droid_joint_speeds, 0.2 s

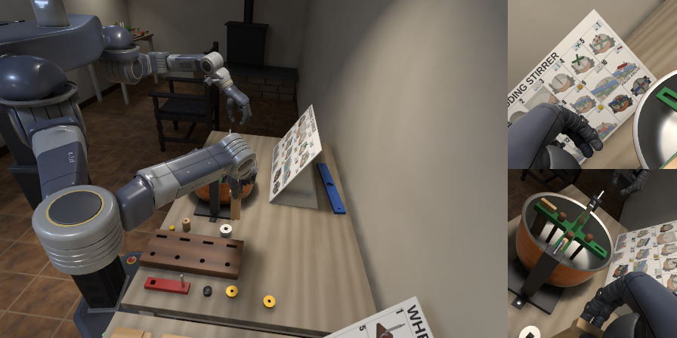R joints 53 83 -93 95 107 -58 -43, 461 -128 196, 0 0 -100, 21 98 0, 8, tips 15 37 124, 24 59 125, 6 60 125, -10 42 56, -22 41 51. L joints 76 80 -83 111 74 -64 15, 471 270 243, 0 0 -100, -94 34 0, 24, tips 15 -27 124, 23 -66 126, 7 -66 126, -10 -40 66, -21 -39 60. Torso joints 631. Base. Camera 441 -714 696, 9 81 -57, 100 -7 7

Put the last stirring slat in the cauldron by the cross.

[-0.56, 0.32, 0.14, -0.03, 0.00, 0.13, 0.62, 1.00, 0.000, 0.000, 0.000, 0.000, 0.000, 0.000, 0.000, 0.000, 0.000, 0.000, 0.000, 0.000, 0.000, 0.000, 0.000, 0.00, 0.05, 0.00, 0.00, 0.04, 0.01, 0.01, 0.74, 0.000, 0.000, 0.000, 0.000, 0.000, 0.000, 0.000, 0.000, 0.000, 0.000, 0.000, 0.000, 0.000, 0.000, 0.000, -0.009, 0.000, 0.000, 0.00]
